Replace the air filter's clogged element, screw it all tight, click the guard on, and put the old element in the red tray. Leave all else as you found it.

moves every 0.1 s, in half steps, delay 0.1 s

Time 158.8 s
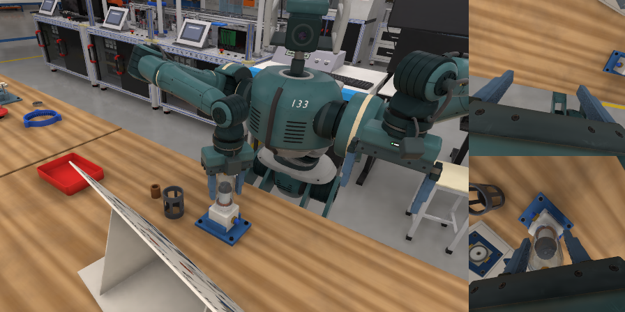C531 R502614392500600500588500547056e448551444 L571580356499600500417499556110e639535387

R500500500500392500500
R500500500500392500500
R500500500500390500500e494520496
R500500500500390500500
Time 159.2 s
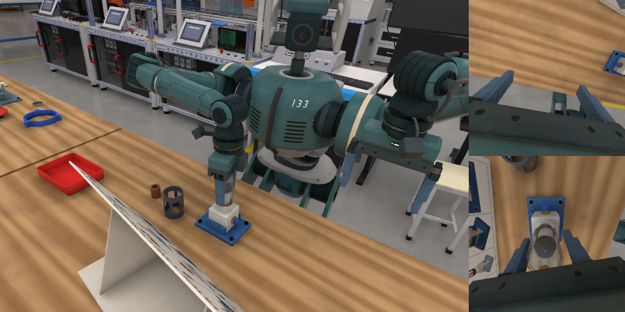C531 R501614392500600500516500599056e446557442 L571581356499600500417499556110e639535387

R500500500500392500500
R500500500500392500500
R500500500500392500500e498514496
R500500500500400500500
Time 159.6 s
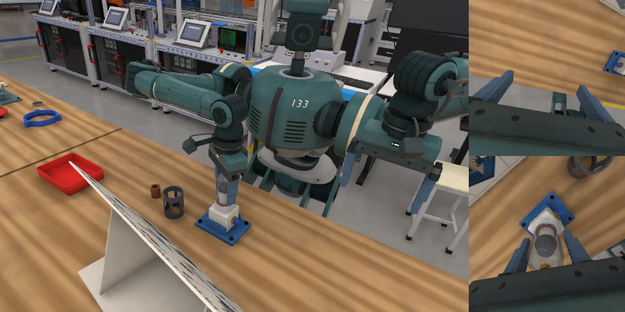C531 R501614392500600500439500579056e445562441 L571581356499600500417499556110e639535387

R500500498500416502460
R500500500500446502460
R500500500500476500460
R500500500500494500460
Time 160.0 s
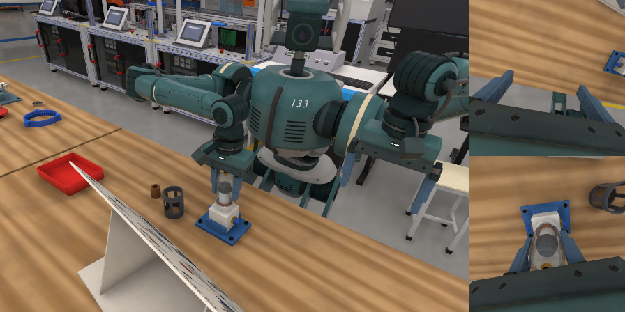C531 R501614392500600500411500546045e445563441 L571581356499600500417499556110e639535387

R500500500500500500490
R500500500500520498490
R500500500500548498490
R500500500500576500500
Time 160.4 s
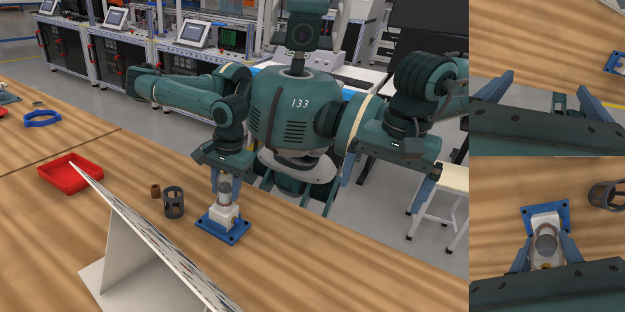C531 R501614392500600500420500560044e445563441 L572581356499600500417499556110e639535387

R500500500500596498500e502482506
R500500500500606498500
R498500500500610498500
R498500502500610498500
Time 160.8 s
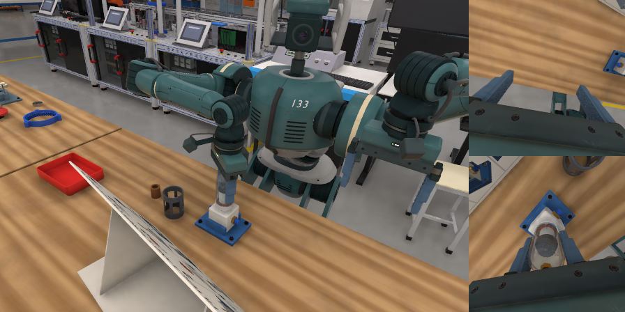C531 R502614392500600500484500599044e446559441 L572581356499600500417499556110e639535387

R498500502500610500500e501478508
R498500504498608500500
R498500504498608500500
R498502506500610500500e505472510
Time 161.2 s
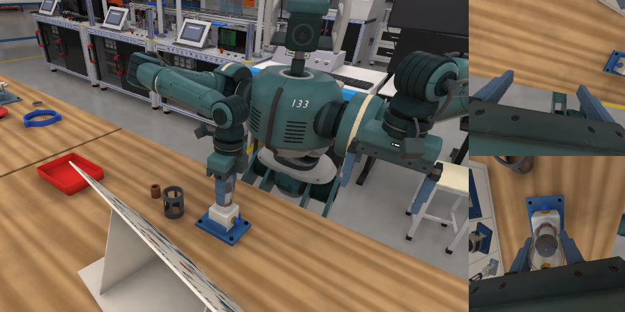C531 R502614391500600500553500585044e447556442 L572581356499600500417499556110e639535387

R498502506498610500500
R500502506500608500500
R499502508500608500500
R499502508500608500500
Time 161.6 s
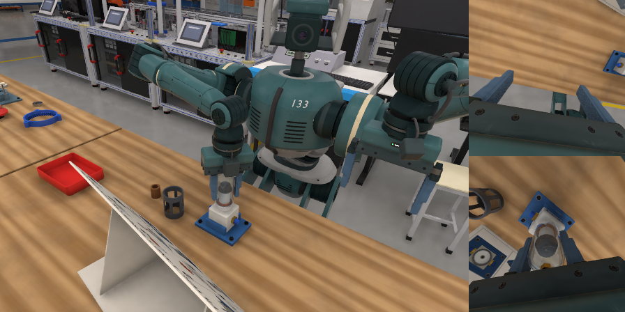C531 R501614391500600500598500519044e449550443 L571581356499600500417499556110e639535387

R501502508500608500500
R501502508500610500500
R501502508500610500500e517466509
R503502508500608500500
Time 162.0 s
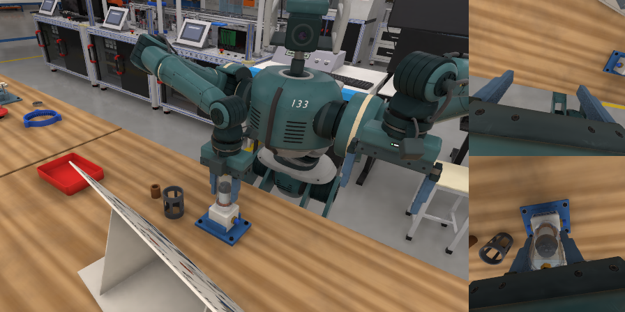C531 R501614391500600500574500433044e452543445 L571581356499600500417499556110e639535387

R503502508500608500500
R504502506500608500500
R504502506500608500500
R504502506500600500500
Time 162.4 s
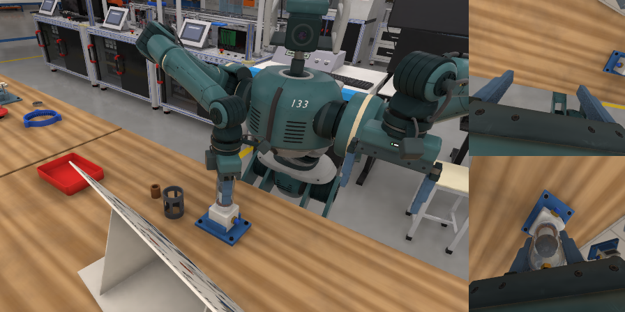C531 R501614391500600500502500400044e456537447 L571581356499600500417499556110e639535387

R504502504500584500500
R504502504500554500500
R504502504500524500500
hold
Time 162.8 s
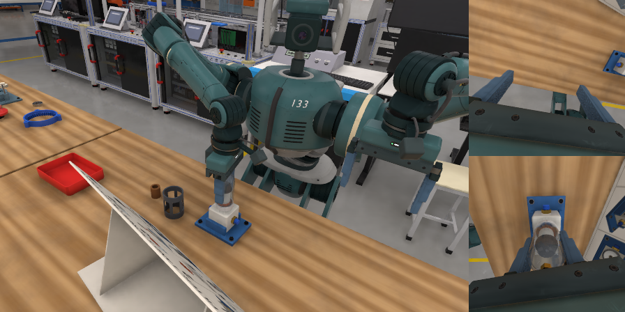C531 R501614391500600500460500408044e459533448 L571581356499600500417499556110e639535387

R504502502
R500500500500500500500
hold
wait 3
R500500500500500500515
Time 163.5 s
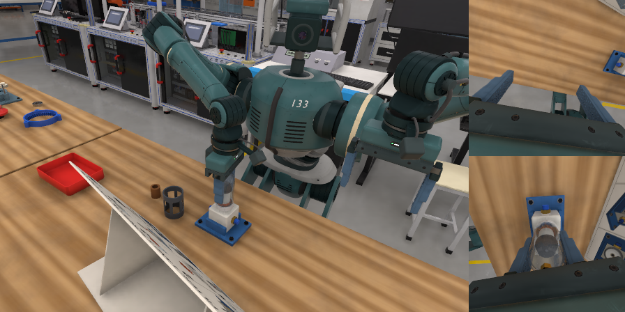C531 R501614391500600500459500409044e459533448 L572581356499600500417499556110e639535387

R500500500500500500512
hold
hold
R502500500500484500500
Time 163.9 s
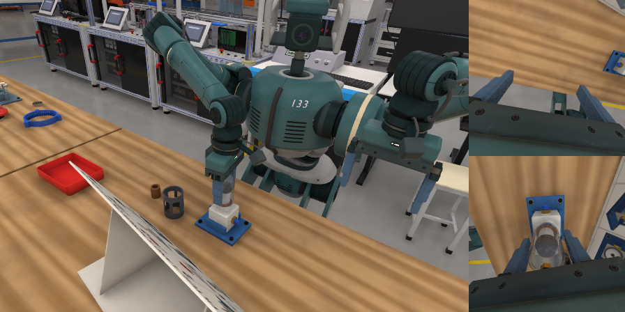C531 R501614391500600500459500409056e459533448 L571581356499600500417499556110e639535387

R504502502500456500500
R502502502500428500500
R502502502500408500500
R500500500500396500500
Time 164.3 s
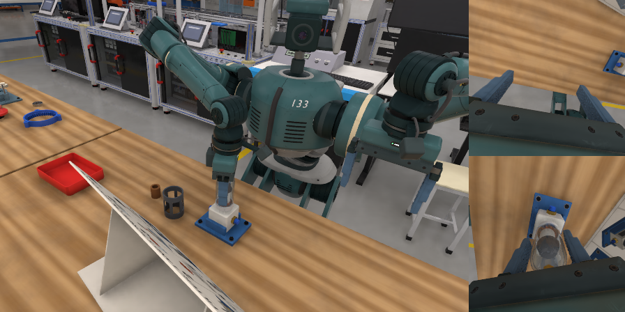C531 R501614392500600500497500400056e457536447 L572581356499600500417499556110e639535387

R500500500500392500500
R500500500500392500500
R500500500500390500500
R500500500500390500500
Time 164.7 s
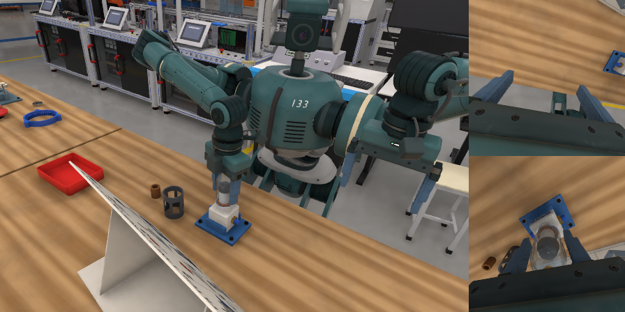C531 R501614392500600500578500437056e451545445 L571581356499600500417499556110e639535387

R500500500500392500500e490520495
R500500500500392500500
R500500500500392500500
R500500500500390500500
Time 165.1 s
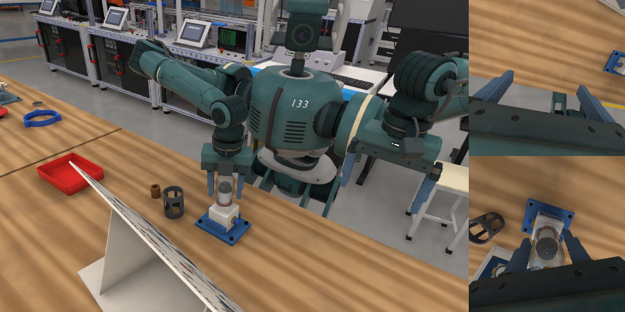C531 R501614392500600500599500513056e448550444 L572581356499600500417499556110e639535387

R500500500500390500500
R502500500500392500500
R502500498500392500500e494518496
R500500498498390500500
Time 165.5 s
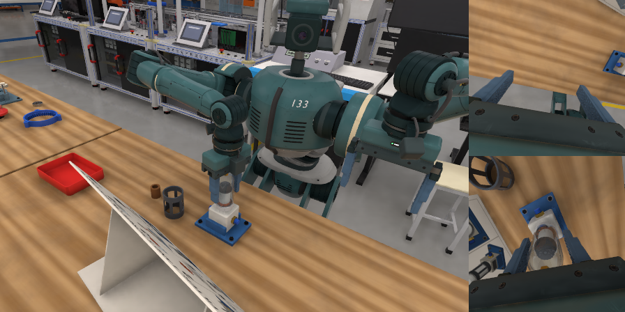C531 R501614392500600500558500582056e447555442 L571581356499600500417499556110e639535387

R500500500500390500500
R500500500500392500500
R500500500500392500500
R500500500500390500500e496514498
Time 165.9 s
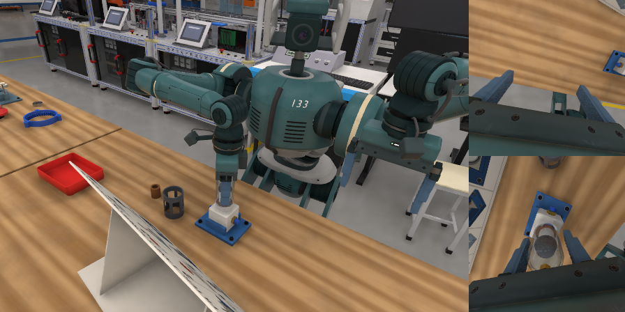C531 R501614392500600500479500598056e445561441 L572581356499600500417499556110e639535387

R500500500500390500500
R500500500500398502500
R500500500500414502500
R500500500500438500460
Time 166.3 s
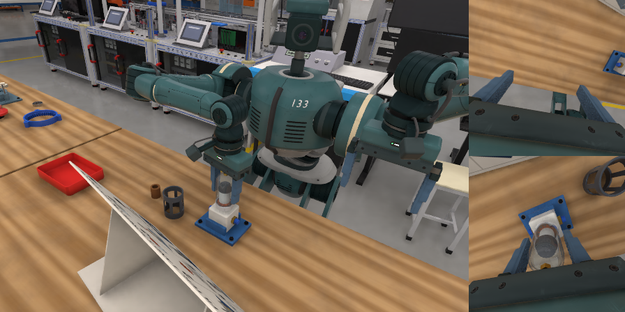C531 R501614392500600500422500563056e445563441 L571581356499600500417499556110e639535387

R500500500500470500460
R500500500500492500460
R500500500500500500460
R500500500500502500490
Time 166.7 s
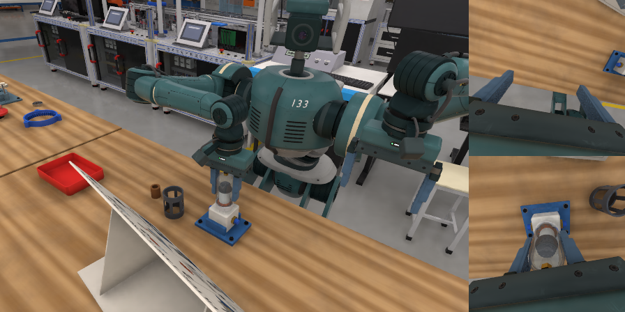C531 R501614392500600500411500546044e445564440 L571581356499600500417499556110e639535387

R500500500500502500490
R500500500500514500490
R500500500500542500500
R500500500500570500500
R500500500500592500500e504478504
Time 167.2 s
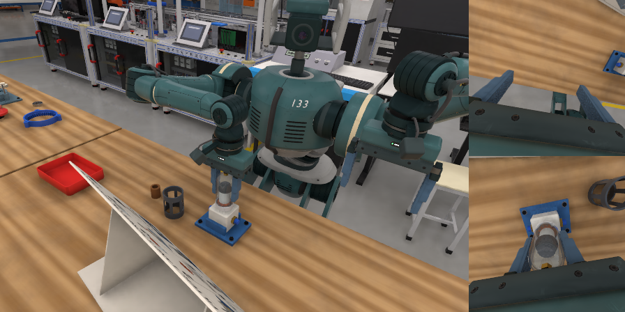C531 R501614392500600500419500558044e445564441 L572581356499600500417499556110e639535387

R500500500500604500500
R500500502500608500500
R500500502500610498500
R498500502500610498500
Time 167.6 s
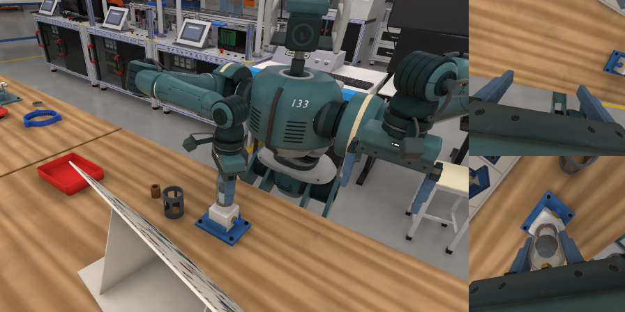C531 R502614391500600500490500599044e446559441 L572581356499600500417499556110e639535387

R498500504500608500500
R498502504500610500500e503476508
R500502504500610500500
R500502506500608500500
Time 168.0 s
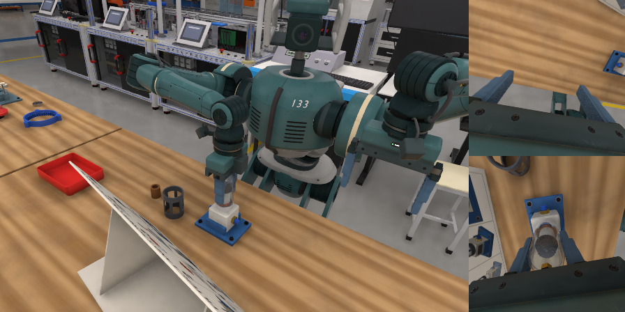C531 R502614391500600500566500575044e447554442 L572581356499600500417499556110e639535387

R500502506500608500500
R500502506500610500500e507472511
R499502508500610500500
R501502508500608500500
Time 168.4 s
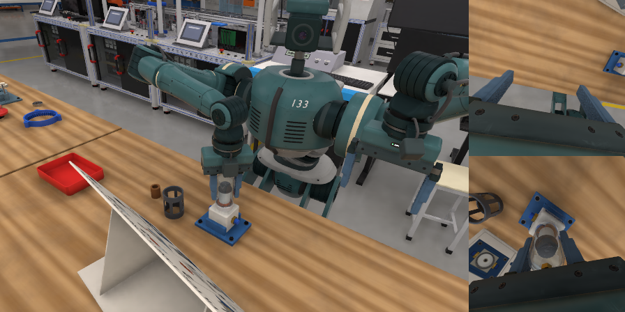C531 R501614391500600500600500502044e449549444 L571581356499600500417499556110e639535387

R501502508500608500500
R501502508500608500500
R501502508500608500500
R504502506500610500500e519464509
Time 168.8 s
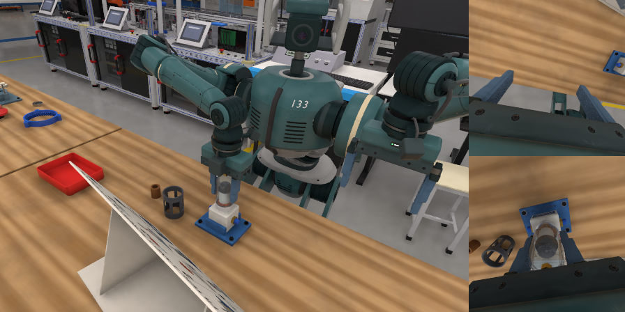C531 R501614391500600500570500429044e451544445 L571581356499600500417499556110e639535387

R504502506500610500500
R504502506500608500500
R504502506500600500500
R504502504500586500500
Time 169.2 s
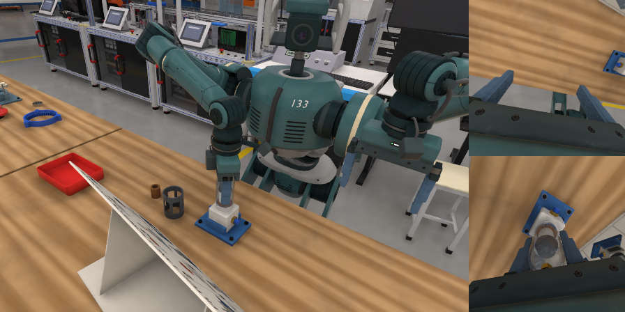C531 R501614391500600500496500400044e456537447 L571581356499600500417499556110e639535387

R504502504500562500500
R504502504500530500500
hold
hold
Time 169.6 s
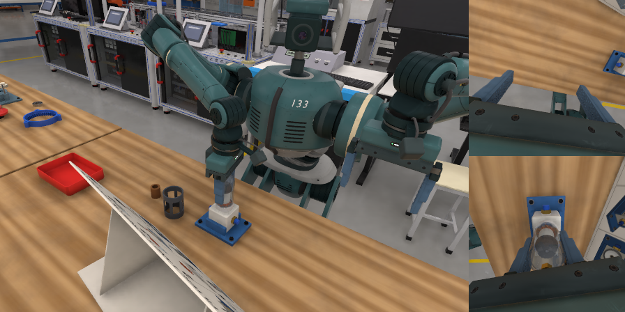C531 R501614391500600500460500408044e458534448 L571581356499600500417499556110e639535387

R500500500500500500500
hold
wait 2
R500500500500498500515
R500500500500500500512
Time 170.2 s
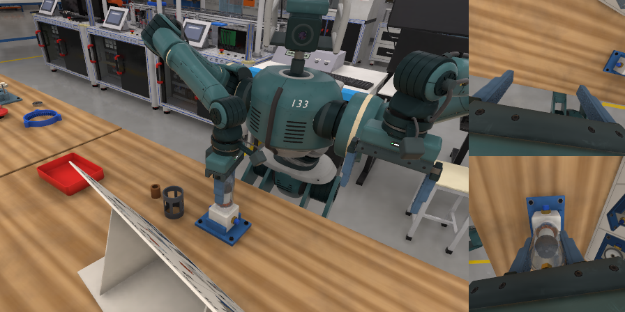C531 R501614391500600500460500408048e458534448 L572581356499600500417499556110e639535387

R500500500500500500500
hold
R500500500500498500500
R502500502500478500500
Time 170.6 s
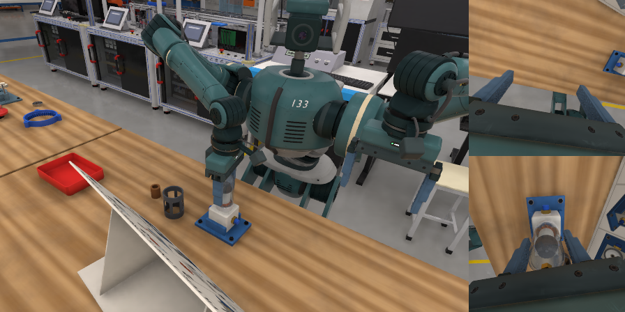C531 R501614391500600500460500408056e458534448 L571581356499600500417499556110e639535387

R504502502500450500500
R502502502500422500500
R500500500500402500500
R500500500500394500500
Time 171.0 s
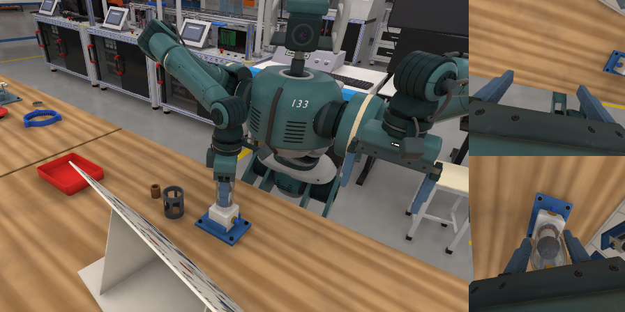C531 R501615392500600500503500400056e455537447 L572581356499600500417499556110e639535387

R500500500500392500500
R500500500500390500500
R500500500500390500500
R500500498498392500500e488522495
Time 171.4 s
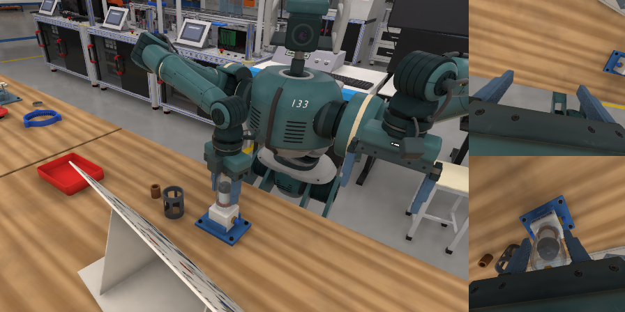C531 R501615392500600500581500442056e450546445 L571581356499600500417499556110e639535387

R500500498498392500500
R502500500500390500500
R500502502500390500500
R500500500500392500500
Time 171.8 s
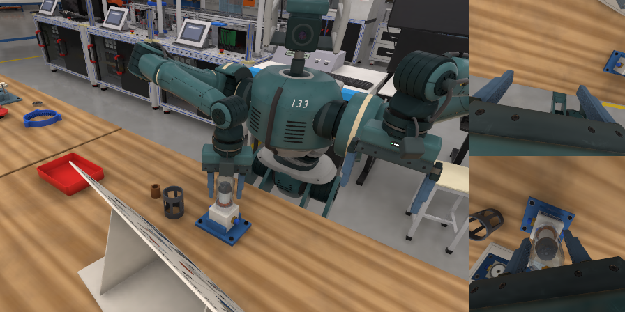C531 R501615392500600500598500520056e447552444 L572581356499600500417499556110e639535387

R500500500500392500500
R502500500500390500500e496516496
R500500500500390500500
R500498500500392500500
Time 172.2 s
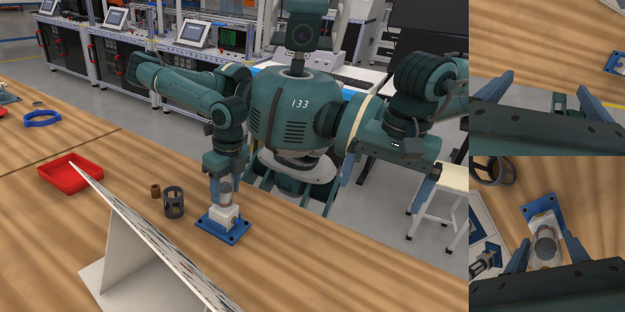C531 R501615392500600500561500580056e446555443 L571581356499600500417499556110e639535387

R500500500500392500500
R500500498500390500500
R500500500500390500500
R500500500498392500500e498514496
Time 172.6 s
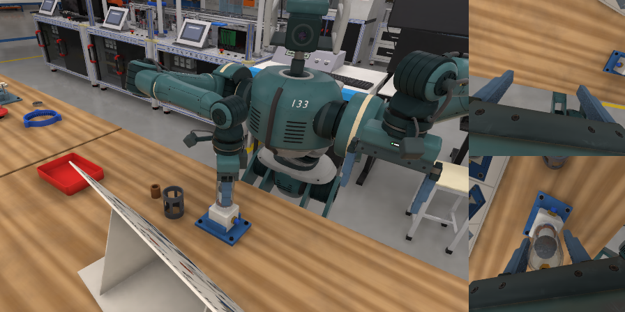C531 R501615392500600500473500596056e445561441 L572581356499600500417499556110e639535387

R500500500498392500500
R500500500500402502500
R500502500500418502460
R500500500500448500460
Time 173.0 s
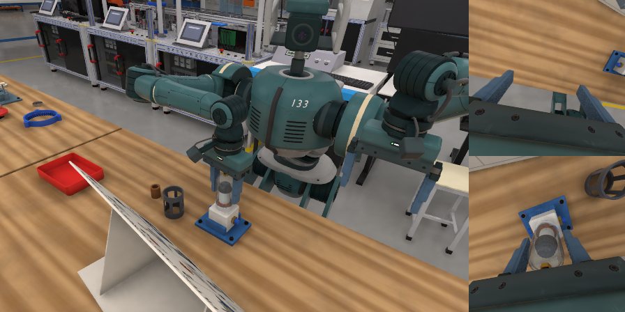C531 R501615392500600500416500554053e445564440 L572581356499600500417499556110e639535387

R500500500500480500460
R500500500500496500490
R500500500500500500490
R500500500500524500490
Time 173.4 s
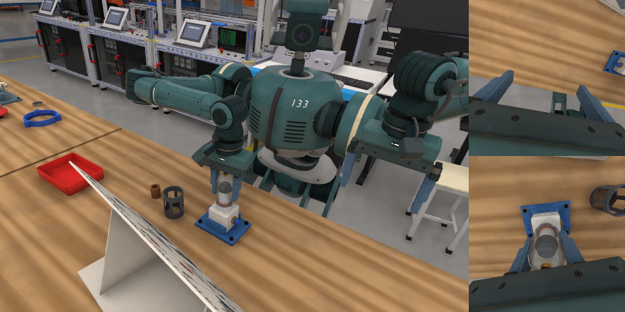C531 R501615392500600500411500546044e445565440 L572581356499600500417499556110e639535387

R500500500500556500500
R500500500500584500500e502484504
R500500500500604500500
R500500500500614498500
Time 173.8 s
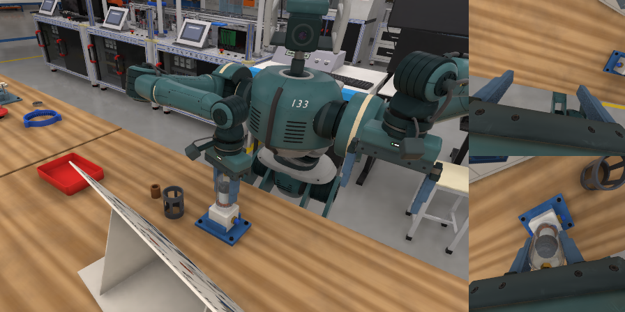C531 R502615392500600500451500587044e445562441 L572581356499600500417499556110e639535387

R498500502500618498500e504476506
R498500502500618498500
R498500504500618498500
R498500504500618498500
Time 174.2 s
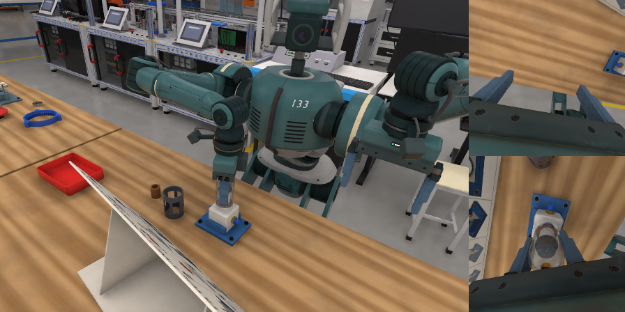C531 R502615391500600500536500593044e446557442 L572581356499600500417499556110e639535387

R498500504500618498500
R500502506500618500500e505472508
R500502506500616500500
R499502508500616500500
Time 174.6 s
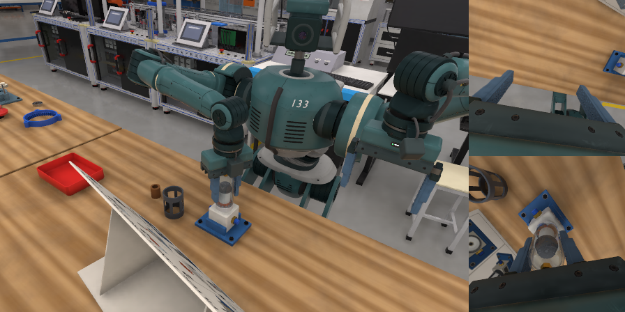C531 R501615391500600500595500531044e448552443 L571581356499600500417499556110e639535387

R499502508500618500500
R501502508500618500500
R501502508500616500500e513466511
R501502508500610500500
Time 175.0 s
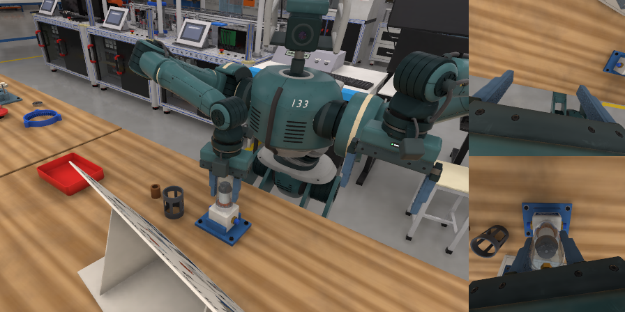C531 R501615391500600500590500456044e449549444 L571581356499600500417499556110e639535387

R503502508500600500500
R504502506500584500500
R504502506500570500500
R504502506500556500500
